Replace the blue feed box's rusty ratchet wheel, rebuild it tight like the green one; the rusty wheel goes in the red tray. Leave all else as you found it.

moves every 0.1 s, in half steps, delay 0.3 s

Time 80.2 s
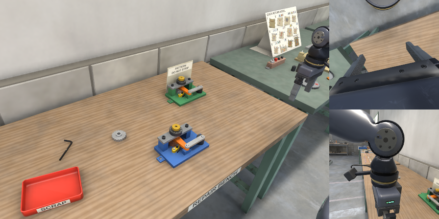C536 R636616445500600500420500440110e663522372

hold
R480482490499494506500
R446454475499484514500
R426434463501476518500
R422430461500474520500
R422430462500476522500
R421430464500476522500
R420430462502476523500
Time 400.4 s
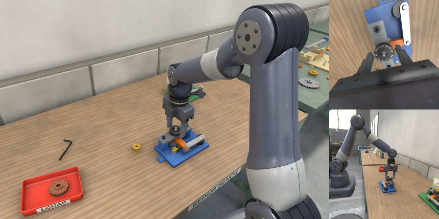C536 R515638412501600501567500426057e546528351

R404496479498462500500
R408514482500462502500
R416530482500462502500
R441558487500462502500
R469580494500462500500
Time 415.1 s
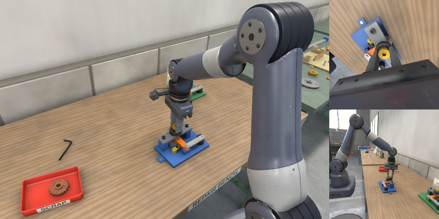C536 R515637412500600500465500594028e547528351

R500498500500612500500
R500498500500606500500
R500498500500564500500
R500498500500524500500
hold
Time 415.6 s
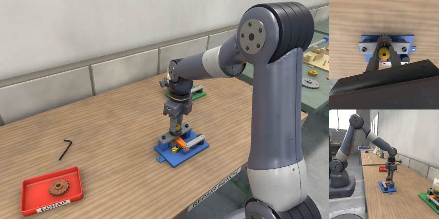C536 R515637412500600500564500577028e547528351

hold
R500498498500456500510
R500498498500412500507
R500498498500396500500
R500500500500396500500
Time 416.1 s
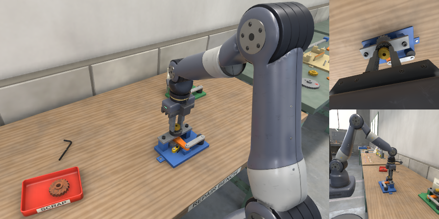C536 R515637412500600500575500566028e547528351

R502500500500396500500
R502500498500396500500
R502498498500396500500
R500498498500396500500
R500500500500398500500
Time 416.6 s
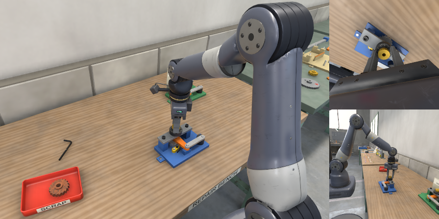C536 R515637412500600500489500599035e547528351

R502500500500396500500
R502500500500396500500
R502498498500396500500
R500498498500396500500
R500498498500396500500
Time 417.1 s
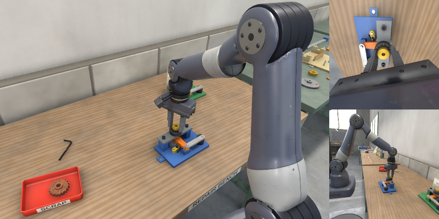C536 R515637412500600500411500546035e547528351

R502500500500396498500
R502500500500396498500
R500500500500396500500
R500498498498396500500
R502498498500396500500
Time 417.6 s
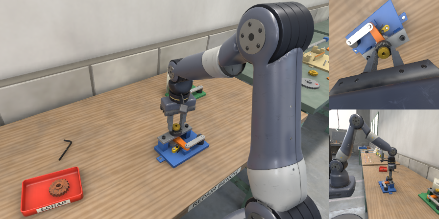C536 R515637412501600500412501453035e547528351

R502500500500396500500
R502500500500396500500
R500498500500396500500
R500498498500396500500
R502500498500398500500
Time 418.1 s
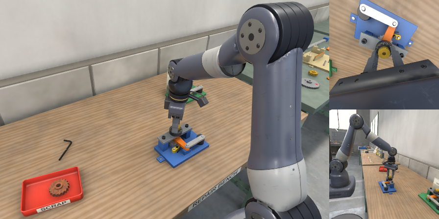C536 R515637412500600500490500400035e547528351

R502500498500398500500
R500498500500398500500
R500498500500398500500
R502500500500396500500
R502500498500396500500
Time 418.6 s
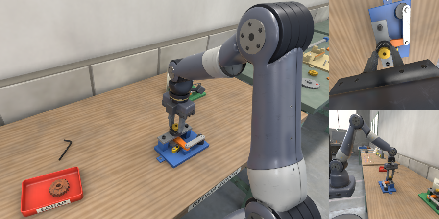C536 R515637412500600500577500436035e547528351

R500498498500412500465
R500498498500486500500
R502500500500566500500
R498500500500604500500
R498500500502612500500
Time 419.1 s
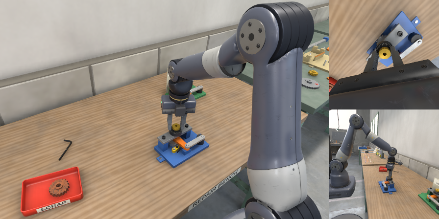C536 R515637412500600500599500515031e547528351

R498500500502614500500
R498500500500614500500
R498500500500614502500
R498500500502614502500
R498500500502614500500
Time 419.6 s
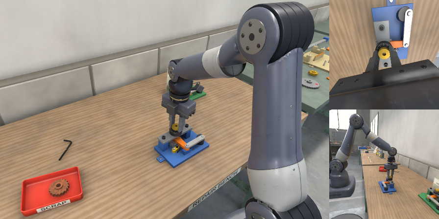C536 R515637412501600500577500436028e547528351

R498500500502614500500
R498500500502614500500
R498500502502614500500
R498500502502612500500
R498500502502612500500
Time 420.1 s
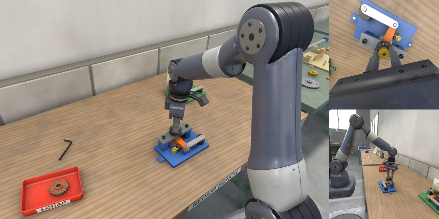C536 R516637412501600500473500404028e547528351

R498500502502612500500
R498500502502614500500
R498500502502614500500
R498500502502612500500
R498500502502612500500
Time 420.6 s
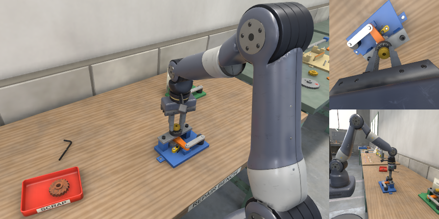C536 R515637412500600499403500475028e547528351

R498500502502614500500
R498500502502614500500
R500500502502614500500
R500500502502612500500
R500500500502612500500
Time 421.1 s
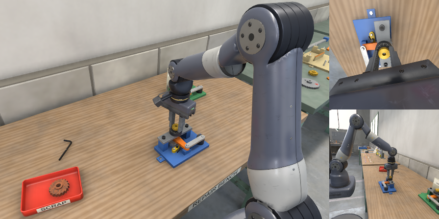C536 R515637412500600500430500571028e547528351

R500500500502612500500
R500500500502612500500
R500500500502612500500
R500500500502604500500
R500500500502564500500
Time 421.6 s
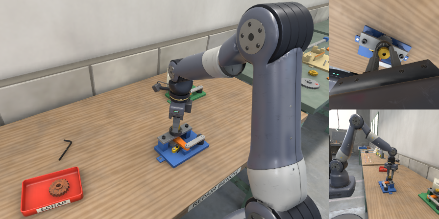C536 R515637412500600500527500596028e547528351

hold
hold
hold
R498500500500454500510
R498500500500408500507
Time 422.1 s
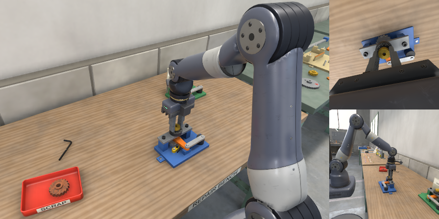C536 R515637412500600500577500564028e547528351

R500500500500390500500
R502498500500388500500
R502498498500390500500
R502500498500390500500
R502500498500390500500
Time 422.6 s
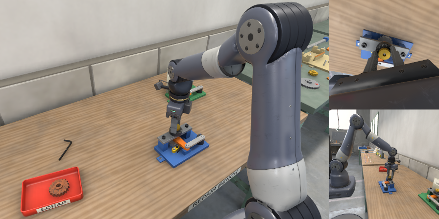C536 R515637412500600500533500595035e547528351

R502500500500388500500
R500498500500388500500
R500498500500390500500
R502498498500390500500
R502500498500388500500
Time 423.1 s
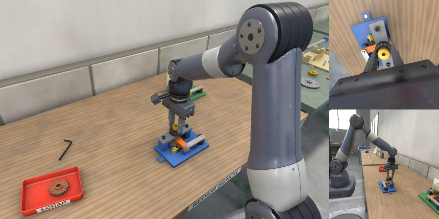C536 R515637412500600500427500569035e547528351

R502500498500390500500
R500500500500390500500
R500498500500388500500
R502498500498390500500
R502498498500390500500
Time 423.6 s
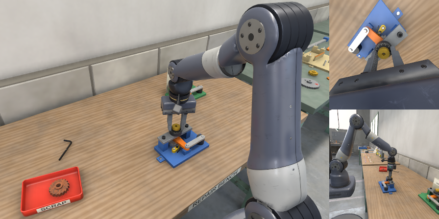C536 R515637412500600500404500472035e547528351

R500500498500390500500
R500500498500388500500
R502500500500390500500
R502498500500390500500
R502498500500388500500
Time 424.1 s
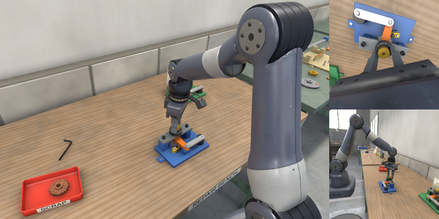C536 R515637412500600500476500403035e547528351

R500500500500388500500
R500500498500388500500
R500498498500388500500
R502498498500390500500
R502500500500390500500
